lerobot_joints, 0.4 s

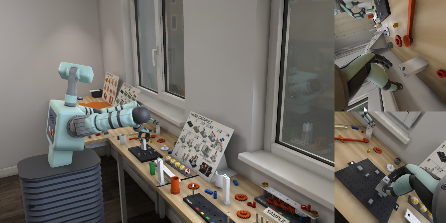R joints 105 67 -95 131 70 -65 116, 473 -91 104, -7 21 -97, 99 15 -4, 11, tips 13 28 104, 19 52 104, 3 52 102. L joints 58 48 -26 67 120 -58 -107, 718 233 99, 83 -17 -53, 20 98 0, 54, tips 12 -6 105, 18 -73 106, 4 -73 105. Torso joints 168. Base. Camera -239 -1825 816, 44 86 -27, 89 -46 -3
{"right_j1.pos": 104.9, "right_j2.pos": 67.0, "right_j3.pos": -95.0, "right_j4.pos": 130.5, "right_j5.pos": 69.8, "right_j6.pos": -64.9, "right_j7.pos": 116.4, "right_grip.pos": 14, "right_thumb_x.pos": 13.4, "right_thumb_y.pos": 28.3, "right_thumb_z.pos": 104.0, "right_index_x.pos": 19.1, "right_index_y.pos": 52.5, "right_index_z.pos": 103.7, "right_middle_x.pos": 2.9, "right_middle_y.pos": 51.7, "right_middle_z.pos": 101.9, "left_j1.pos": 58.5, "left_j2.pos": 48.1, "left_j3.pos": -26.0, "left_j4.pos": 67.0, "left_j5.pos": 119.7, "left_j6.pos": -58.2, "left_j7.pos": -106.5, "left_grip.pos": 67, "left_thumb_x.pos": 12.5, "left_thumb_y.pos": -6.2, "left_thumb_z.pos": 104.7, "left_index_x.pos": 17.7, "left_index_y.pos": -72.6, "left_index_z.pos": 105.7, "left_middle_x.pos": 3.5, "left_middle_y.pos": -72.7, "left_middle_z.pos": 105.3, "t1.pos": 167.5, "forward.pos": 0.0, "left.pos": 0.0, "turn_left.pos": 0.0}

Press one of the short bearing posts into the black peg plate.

{"right_j1.pos": 103.1, "right_j2.pos": 67.0, "right_j3.pos": -96.9, "right_j4.pos": 131.0, "right_j5.pos": 65.9, "right_j6.pos": -66.7, "right_j7.pos": 122.3, "right_grip.pos": 0, "right_thumb_x.pos": 13.1, "right_thumb_y.pos": 40.3, "right_thumb_z.pos": 99.8, "right_index_x.pos": 17.9, "right_index_y.pos": 46.8, "right_index_z.pos": 102.0, "right_middle_x.pos": 3.5, "right_middle_y.pos": 46.6, "right_middle_z.pos": 99.7, "left_j1.pos": 58.5, "left_j2.pos": 48.2, "left_j3.pos": -26.0, "left_j4.pos": 67.0, "left_j5.pos": 119.6, "left_j6.pos": -58.1, "left_j7.pos": -106.5, "left_grip.pos": 67, "left_thumb_x.pos": 12.3, "left_thumb_y.pos": -5.6, "left_thumb_z.pos": 104.6, "left_index_x.pos": 17.7, "left_index_y.pos": -72.8, "left_index_z.pos": 105.7, "left_middle_x.pos": 3.5, "left_middle_y.pos": -72.8, "left_middle_z.pos": 105.3, "t1.pos": 167.5, "forward.pos": 0.1, "left.pos": 0.2, "turn_left.pos": 0.0}
